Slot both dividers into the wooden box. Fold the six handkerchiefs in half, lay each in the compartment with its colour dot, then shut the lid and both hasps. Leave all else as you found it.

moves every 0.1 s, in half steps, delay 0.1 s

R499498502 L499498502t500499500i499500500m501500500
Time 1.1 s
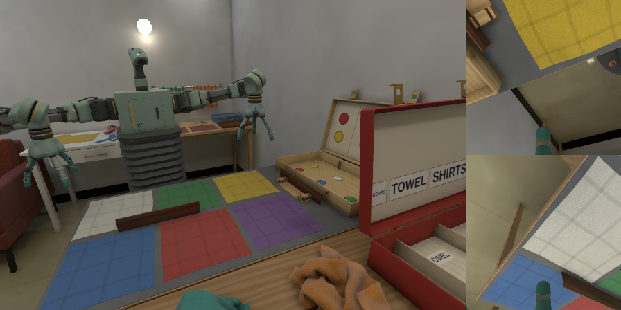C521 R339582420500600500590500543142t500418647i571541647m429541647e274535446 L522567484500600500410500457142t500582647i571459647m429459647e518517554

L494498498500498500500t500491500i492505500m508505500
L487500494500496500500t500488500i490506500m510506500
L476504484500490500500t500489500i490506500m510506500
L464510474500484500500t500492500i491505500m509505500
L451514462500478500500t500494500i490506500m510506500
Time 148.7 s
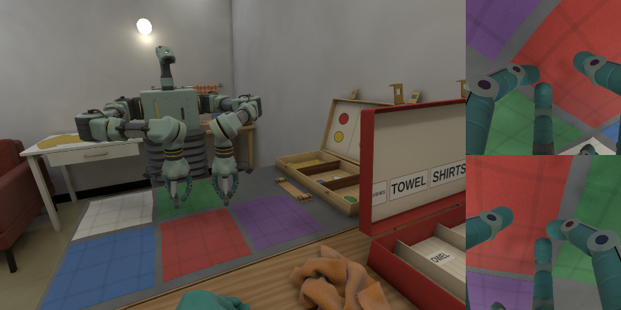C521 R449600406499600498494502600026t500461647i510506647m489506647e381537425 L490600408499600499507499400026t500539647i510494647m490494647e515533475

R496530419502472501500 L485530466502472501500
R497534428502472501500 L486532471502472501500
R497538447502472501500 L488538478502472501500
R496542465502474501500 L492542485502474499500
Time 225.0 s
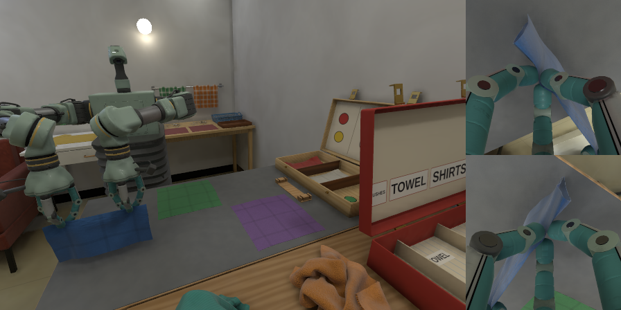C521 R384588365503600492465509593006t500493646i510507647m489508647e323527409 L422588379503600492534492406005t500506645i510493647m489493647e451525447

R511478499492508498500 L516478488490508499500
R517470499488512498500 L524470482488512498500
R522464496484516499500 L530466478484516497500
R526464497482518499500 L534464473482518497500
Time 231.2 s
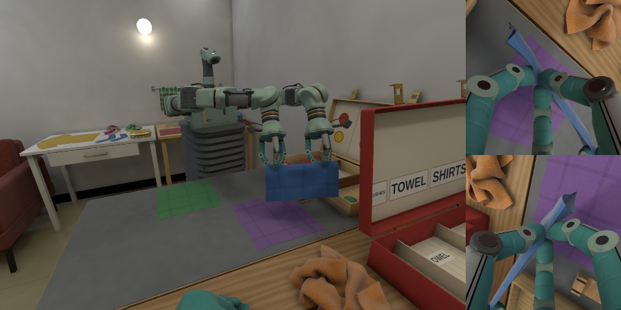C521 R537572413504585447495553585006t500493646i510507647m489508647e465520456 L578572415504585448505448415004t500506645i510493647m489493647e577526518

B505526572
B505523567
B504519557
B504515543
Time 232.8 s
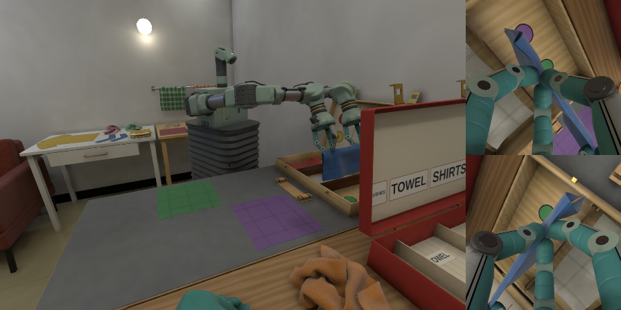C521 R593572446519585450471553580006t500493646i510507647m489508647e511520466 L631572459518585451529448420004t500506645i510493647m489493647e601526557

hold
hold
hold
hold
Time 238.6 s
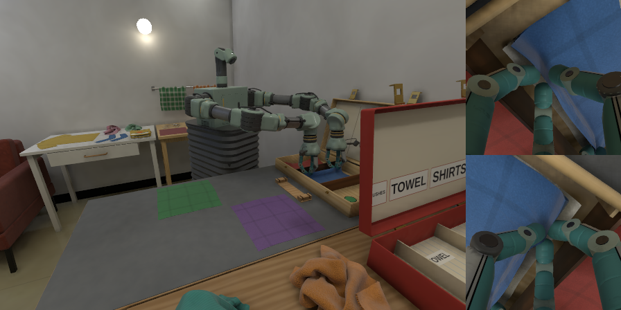C521 R588613480504599489465512593006t500493646i510507647m489508647e517545470 L626613494504599488535488407012t500518645i510494647m490494647e608539569

Lt500517502
Lt500516501
hold
hold
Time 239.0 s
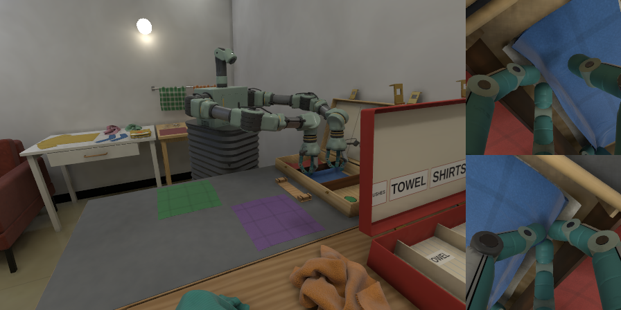C521 R588613480504599489465512593005t500494646i510507647m489508647e517545470 L626613494504599488535488407024t500536647i510494647m490494647e608539569

hold
hold
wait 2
Rt500490499
Rt500491499
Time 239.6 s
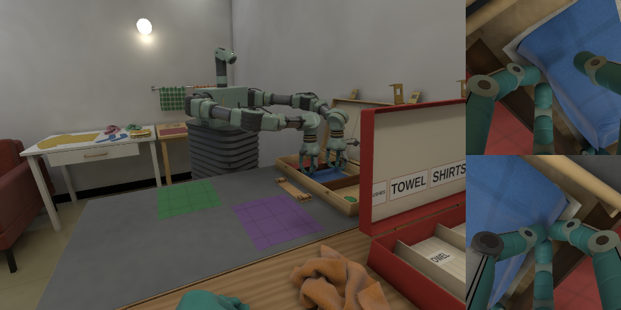C521 R588613480504599489465512593005t500494645i510507647m489507647e517545470 L626613494504599488535488407026t500539647i510494647m490494647e608539569

Rt500489500
Rt500485502
Rt500484502
Rt500483502
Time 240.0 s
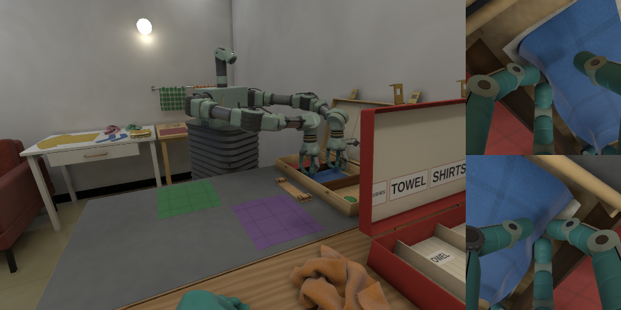C521 R588613480504599489465512593017t500475646i511506647m489506647e517545470 L626613494504599488535488407026t500539647i510494647m490494647e608539569

Rt500485501
hold
Rt500495500
hold
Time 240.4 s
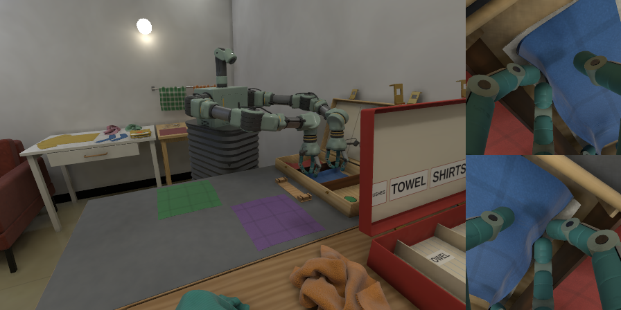C521 R588613480504599489465512593026t500461647i511506647m489506647e517545470 L626613494504599488535488407026t500539647i510494647m490494647e608539569

hold
R498490501 L498490501
R498482501 L498480501
R498466501 L498466501
R496454501 L496454501
R494442498 L496442501
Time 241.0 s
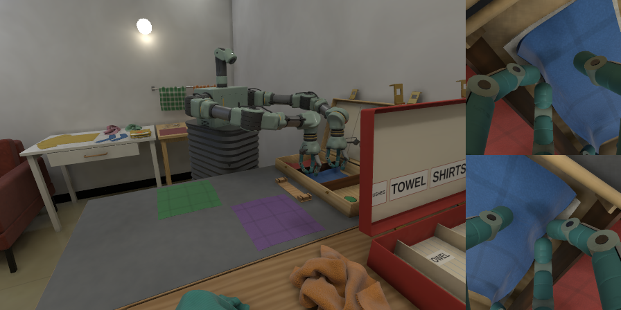C521 R588610480504599489465512593027t500460647i511506647m489506647e517542470 L626610494504599488535488407026t500539647i510494647m490494647e608537570

R493436496502500501500 L492436498502500501500
R490434491 L490432493504500501500
R486432485504500501500 L486432485
R482438482504500501500 L482438482504500501500
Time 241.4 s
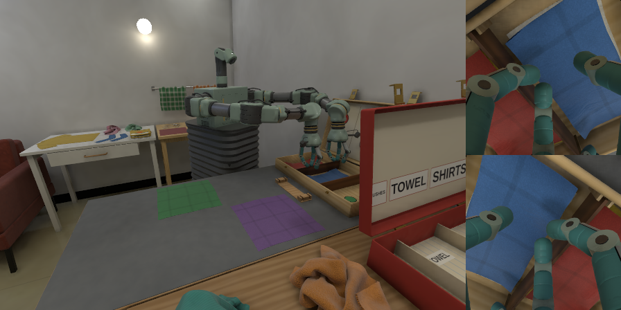C521 R587601480504599489465512593027t500460647i511506647m489506647e516537469 L625601494504599489535488407026t500539647i510494647m490494647e608532569

R481446480504500501500 L481446480504500501500
R484458485 L482458484
R487470488502500501500 L487470488
R491482495 L492482493
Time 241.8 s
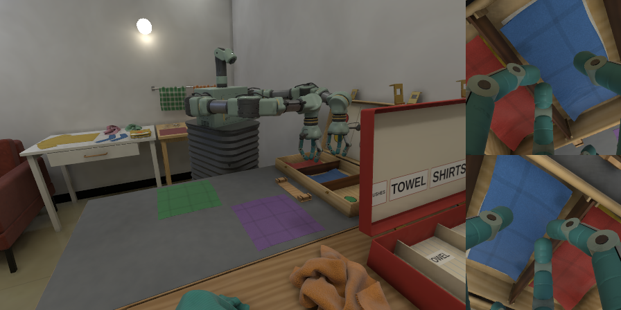C521 R585591476503600491465510593027t500460647i511506647m489506647e514531466 L623591491503600491535491407026t500539647i510494647m490494647e606526565

hold
hold
hold
B500500499
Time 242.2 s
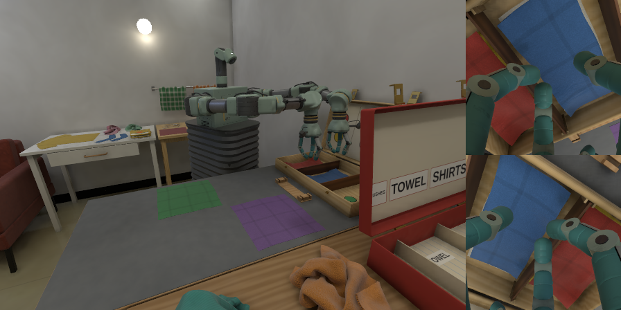C521 R584589476503600492465509593027t500460647i511506647m489506647e513530466 L622589490503600491535491407026t500539647i510494647m490494647e605525564

B501499492
B502497477
B502494460
B503492445
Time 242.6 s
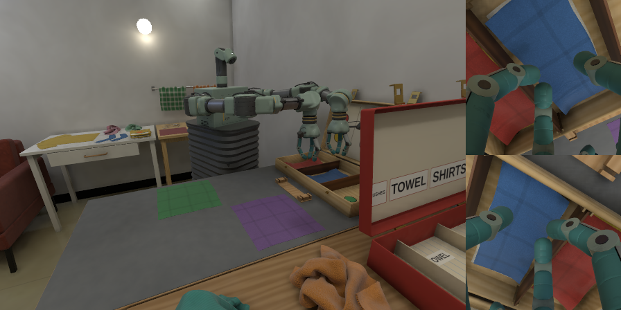C521 R580589471502600491469509595027t500460647i511506647m489506647e510530464 L619589484502600491531490406026t500539647i510494647m490494647e605525560

L492496498502500499500 B504490435
B505490428
B505489426
B504490429
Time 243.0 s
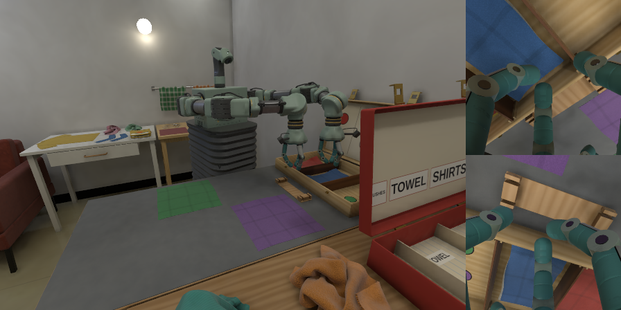C521 R557589450501600491487509599027t500460647i511506647m489506647e488530457 L597589455501600492513491401026t500539647i510494647m490494647e598525535

B504491436
R497496503 B503493447
B502495462
L501498504 B501497480
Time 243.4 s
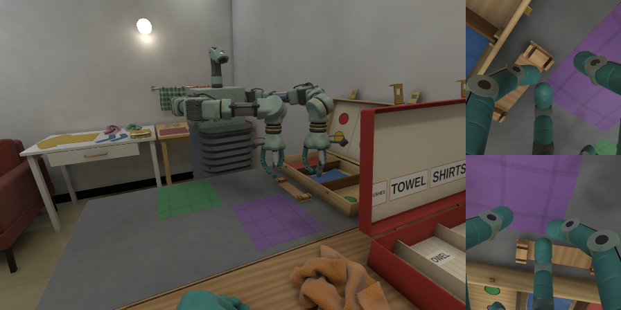C521 R531589434500600491505509599027t500460647i511506647m489506647e462530453 L572589432500600492495492400026t500539647i510494647m490494647e586525507

hold
hold
hold
hold
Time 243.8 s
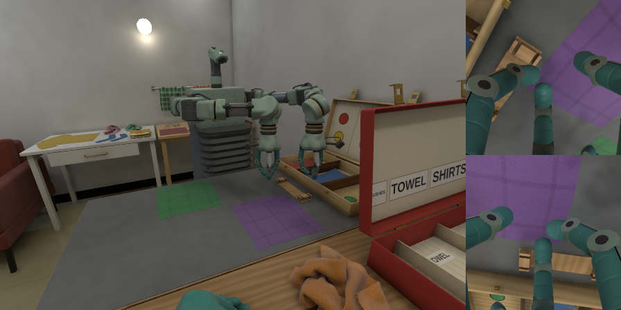C521 R530589433499600491506509599027t500460647i511506647m489506647e461530453 L570589431500600491494491401026t500539647i510494647m490494647e585525505

hold
R496498501
R493502496500498500500 L492500500500498500500
R486506490502494501500 L488506498502494501500
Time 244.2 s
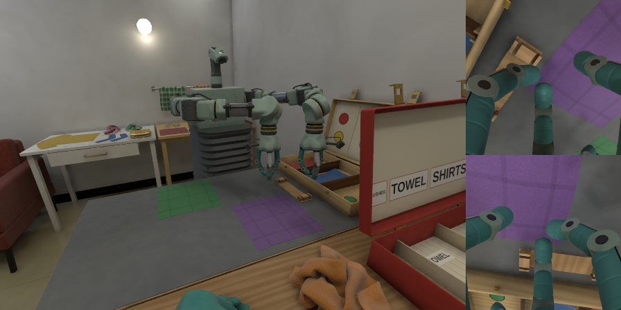C521 R530590433499600491506509599027t500460647i511506647m489506647e461530453 L570589431499600491494491401026t500539647i510494647m490494647e585525505

R478514476504488501500 L476516495502488501500
R469522465504482499500 L469524491504482499500
R460532454506478500500 L458532487506478500500
R455538450506474500500 L452536485506474500500
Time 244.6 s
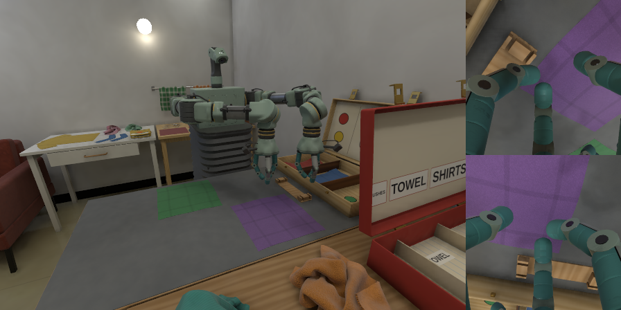C521 R526593429500600493499507600027t500460647i511506647m489506647e459531452 L567593430500600493502493400026t500539647i510494647m490494647e583526503

R454540446506472500500 L448540484506472500500
R454544446506470500500 L448544484506472500500
R456546445506472500500 L448546484506472500500
R456548445506474502500 L448550484506474502500
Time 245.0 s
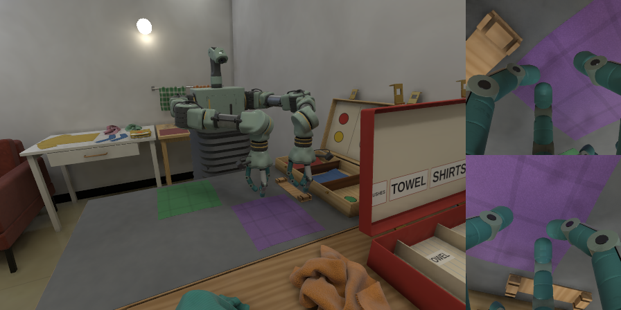C521 R519600420500600498482502598027t500460647i511506647m489506647e455535451 L558600426500600497518497402026t500539647i510494647m490494647e575531498

R461554450506474502500 L452554485506474502500
R467556458506476502500 L457558489506476502500
R478560476 L472558496
R488556490500492500500 L485556500
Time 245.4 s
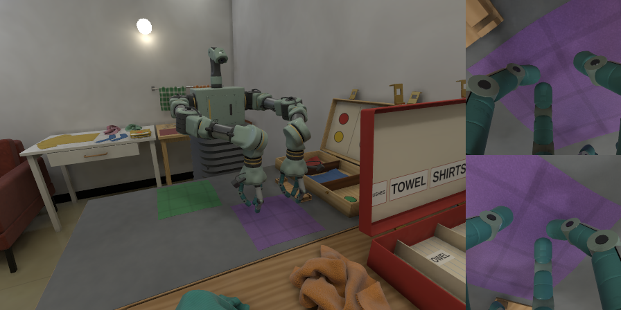C521 R513610411500600502467498594027t500460647i511506647m489506647e455541451 L550610424499600501533502406026t500539647i510494647m490494647e564538493

R498546501 L497546503500498500500
R501534504 L499534504
R499522504 L500522506
R499514504 L499514504
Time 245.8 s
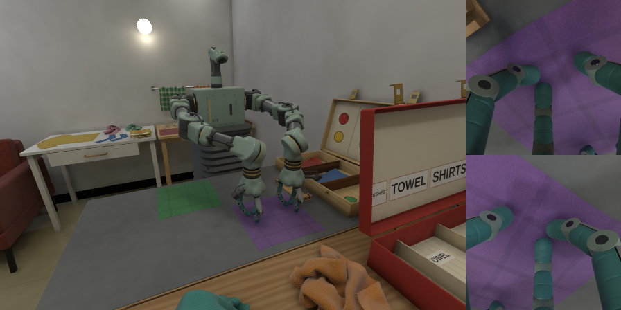C521 R512618410500600502465498594027t500460647i511506647m489506647e457546452 L550618423499600502535502406026t500539647i510494647m490494647e560544491

R497510503 L499512504
R499510504 L499510504
L498506506
hold
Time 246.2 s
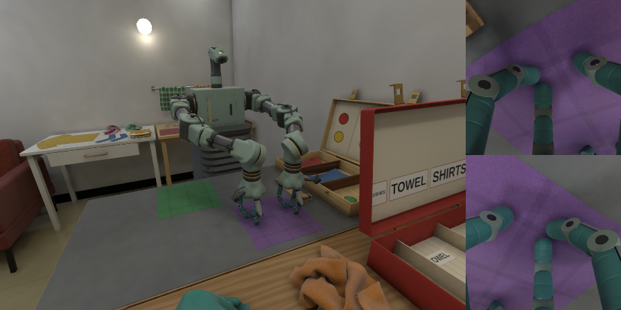C521 R512620410500600501465499594026t500461647i511506647m489506647e457548453 L550620423499600502534502406026t500539647i510494647m490494647e559546491

hold
hold
Lt500487500
hold
hold
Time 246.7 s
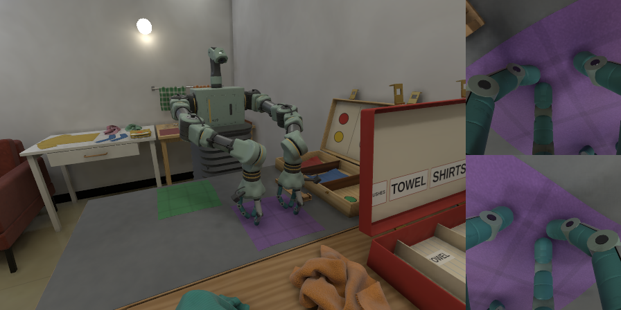C521 R512620410500600501465499594026t500461647i511506647m489506647e458548453 L550620423500600501535501406025t500538647i510494647m490494647e559546491

hold
hold
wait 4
Rt500513500
hold
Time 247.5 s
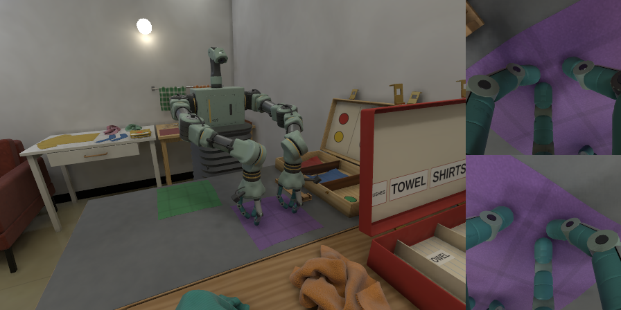C521 R512620410500600501465499594025t500462647i510506647m490506647e458548453 L550620423500600501534501406019t500529647i510494647m490494647e559546491

hold
hold
hold
hold
hold
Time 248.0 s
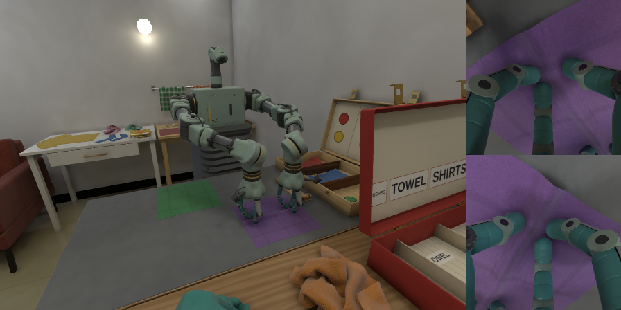C521 R512620410500600500465500594019t500472647i510506647m490506647e457548453 L550620423499600501534501406019t500528647i510494647m490494647e559546491

hold
hold
Lt500487500
hold
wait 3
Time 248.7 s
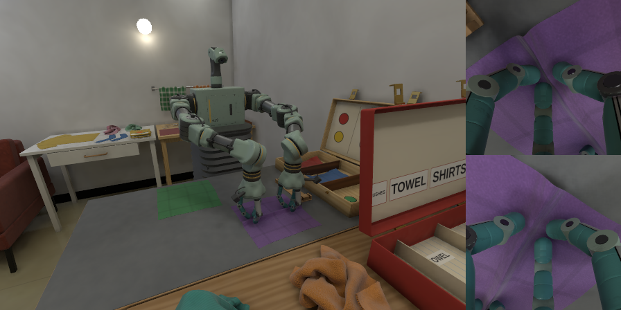C521 R512620410500600500465500594019t500472647i510506647m490506647e457548453 L550620423499600501534501406011t500518647i510494647m490494647e559546491

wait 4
Rt500512500
hold
hold
Rt500505499
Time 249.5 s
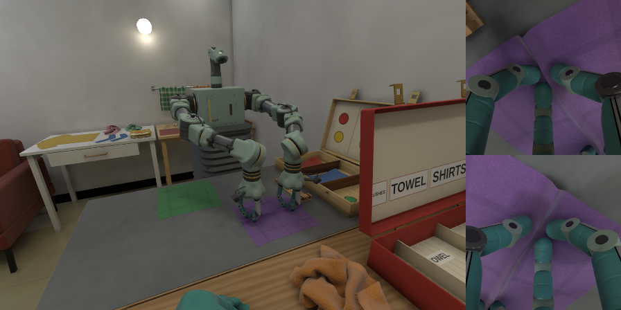C521 R512620409500600500465500594012t500482647i510506647m490506647e457548453 L550620423499600501534501406011t500516647i510494647m490494647e559546491

hold
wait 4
Lt500486497
R496502507502500501500
Lt500489497
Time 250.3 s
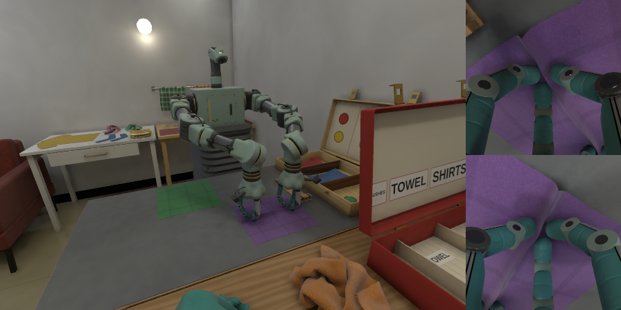C521 R512620410500600501465499594011t500483647i510505647m490505647e457548453 L550620423499600501534501406009t500513646i510494647m490494647e559546491

hold
hold
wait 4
Rt500514497
hold
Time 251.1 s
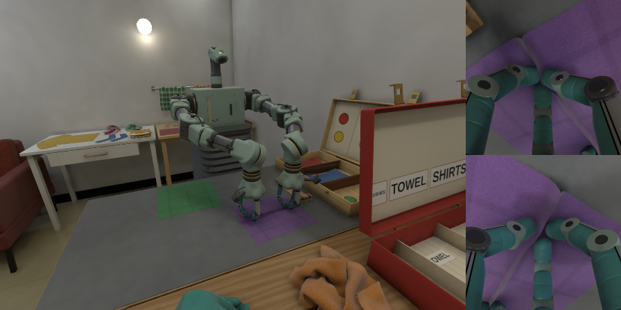C521 R512620410500600501465499594011t500483647i510505647m490505647e457548453 L550621423499600502534502406004t500507646i510493646m490494646e559546491

hold
hold
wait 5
R496498505 L500496506
R497492503 L500490506
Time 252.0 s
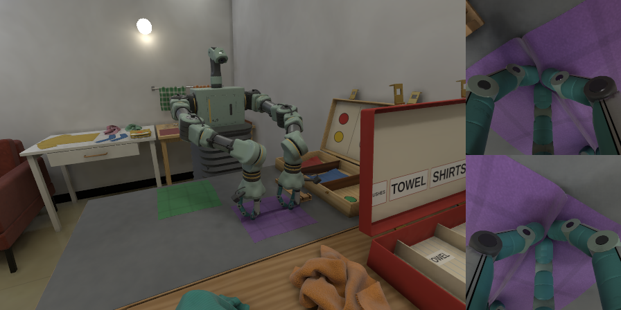C521 R512620410500600501465499594005t500492646i510507647m490507647e457548453 L550621423499600502534502406004t500507646i510493646m490494646e559546491

R497482503 L501480504
R498468501 L499468504
R497458503 L499458504498500499500
R497452503498500499500 L498452506
